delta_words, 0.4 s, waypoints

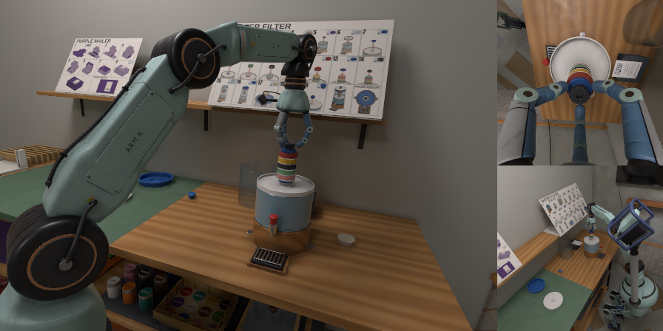R 127 154 767, -1 100 -1, 71 1 71, 43, tips 0 -29 146, 26 14 147, -25 15 146. Base. Camera 484, 2 29 96, 100 -5 0

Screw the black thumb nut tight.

R right 0 ccw 53 open 1t500500500i500500500m500500500 B500500500
